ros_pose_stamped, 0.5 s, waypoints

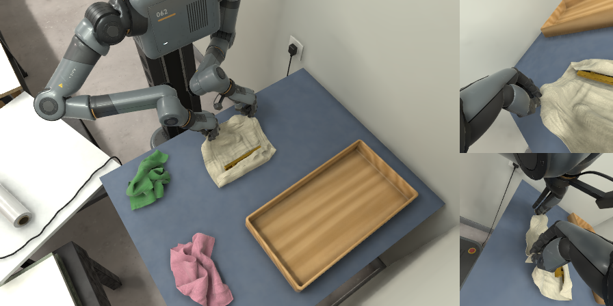R 343 -69 879, 1 3 -100, 26 97 3, 0, tips 15 43 121, 24 54 124, 6 56 124, -13 50 121. L 347 95 877, 1 2 -100, -43 -90 -3, 0, tips 17 -51 119, 25 -61 125, 6 -53 121, -13 -53 121. Base. Camera 984 -365 1938, -43 26 -87, 54 84 -1
right_pose: {position: {x: 0.3427, y: -0.0689, z: 0.8791}, orientation: {x: 0.130, y: 0.991, z: 0.015, w: 0.001}}
right_gripper: {position: 0.0000}
right_thumb: {thumb_x: 0.0150, thumb_y: 0.0433, thumb_z: 0.1212}
right_index: {index_x: 0.0242, index_y: 0.0544, index_z: 0.1241}
right_middle: {middle_x: 0.0056, middle_y: 0.0556, middle_z: 0.1240}
right_ring: {ring_x: -0.0128, ring_y: 0.0496, ring_z: 0.1213}
left_pose: {position: {x: 0.3467, y: 0.0951, z: 0.8767}, orientation: {x: -0.975, y: 0.220, z: -0.005, w: 0.012}}
left_gripper: {position: 0.0000}
left_thumb: {thumb_x: 0.0168, thumb_y: -0.0507, thumb_z: 0.1187}
left_index: {index_x: 0.0248, index_y: -0.0614, index_z: 0.1248}
left_middle: {middle_x: 0.0056, middle_y: -0.0525, middle_z: 0.1214}
left_ring: {ring_x: -0.0131, ring_y: -0.0533, ring_z: 0.1209}
base: {forward: 0.0000, left: 0.0000, turn_left: 0.000}

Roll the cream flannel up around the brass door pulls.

right_pose: {position: {x: 0.3898, y: -0.0761, z: 0.9255}, orientation: {x: 0.121, y: 0.992, z: 0.019, w: -0.004}}
right_thumb: {thumb_x: 0.0220, thumb_y: 0.0729, thumb_z: 0.1049}
right_index: {index_x: 0.0222, index_y: 0.0343, index_z: 0.1140}
right_middle: {middle_x: 0.0056, middle_y: 0.0445, middle_z: 0.1188}
right_ring: {ring_x: -0.0129, ring_y: 0.0495, ring_z: 0.1213}
left_pose: {position: {x: 0.3922, y: 0.0904, z: 0.9176}, orientation: {x: -0.945, y: 0.327, z: 0.000, w: 0.009}}
left_thumb: {thumb_x: 0.0218, thumb_y: -0.0721, thumb_z: 0.1058}
left_index: {index_x: 0.0228, index_y: -0.0374, index_z: 0.1147}
left_middle: {middle_x: 0.0056, middle_y: -0.0485, middle_z: 0.1193}
left_ring: {ring_x: -0.0133, ring_y: -0.0538, ring_z: 0.1209}
base: {forward: -0.0002, left: 0.0000, turn_left: 0.000}
